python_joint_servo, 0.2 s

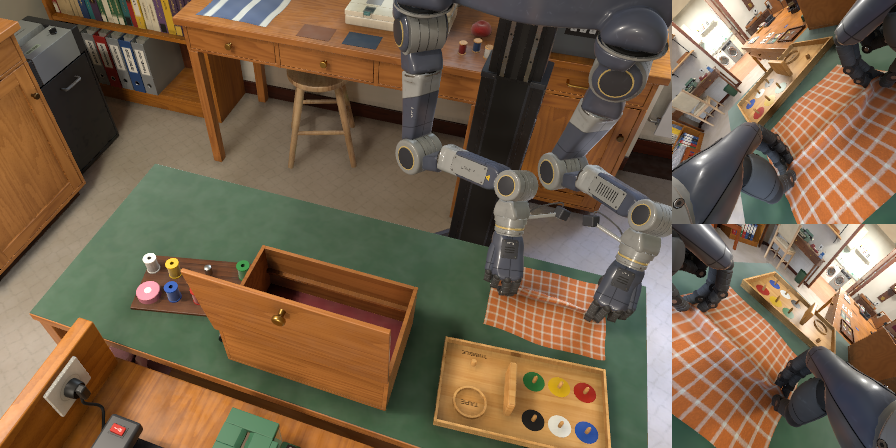R joints -38 21 -21 87 -19 -80 44, 401 130 14, 1 0 -100, 97 25 1, 1, tips 17 33 123, 23 53 124, 7 45 124, -10 42 57, -22 42 51. L joints 86 -4 -48 112 24 -82 -44, 390 321 13, 1 0 -100, -99 14 -1, 1, tips 17 -34 122, 23 -57 123, 7 -44 124, -10 -41 57, -22 -40 52. Torso joints 581. Base. Camera 1202 99 1040, -60 -28 -75, -41 91 -2
right.servo_j([-0.668, 0.370, -0.372, 1.517, -0.325, -1.394, 0.774])
right.gripper.move(0.001)
right.move_thumb(0.017, 0.033, 0.123)
right.move_index(0.023, 0.053, 0.124)
right.move_middle(0.007, 0.045, 0.124)
right.move_ring(-0.010, 0.042, 0.057)
right.move_little(-0.022, 0.042, 0.051)
left.servo_j([1.496, -0.068, -0.838, 1.948, 0.411, -1.436, -0.773])
left.gripper.move(0.001)
left.move_thumb(0.017, -0.034, 0.122)
left.move_index(0.023, -0.057, 0.123)
left.move_middle(0.007, -0.044, 0.124)
left.move_ring(-0.010, -0.041, 0.057)
left.move_little(-0.022, -0.040, 0.052)
torso.move(0.581)
base.move(0.000, 0.000, 0.000)

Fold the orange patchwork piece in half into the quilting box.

right.servo_j([-0.668, 0.366, -0.373, 1.507, -0.326, -1.384, 0.779])
right.gripper.move(0.000)
right.move_thumb(0.016, 0.043, 0.121)
right.move_index(0.022, 0.050, 0.123)
right.move_middle(0.006, 0.040, 0.122)
right.move_ring(-0.010, 0.043, 0.056)
left.servo_j([1.497, -0.067, -0.838, 1.941, 0.410, -1.435, -0.775])
left.gripper.move(0.000)
left.move_thumb(0.016, -0.043, 0.121)
left.move_index(0.023, -0.055, 0.124)
left.move_middle(0.006, -0.040, 0.122)
left.move_ring(-0.010, -0.043, 0.056)
left.move_little(-0.022, -0.042, 0.051)
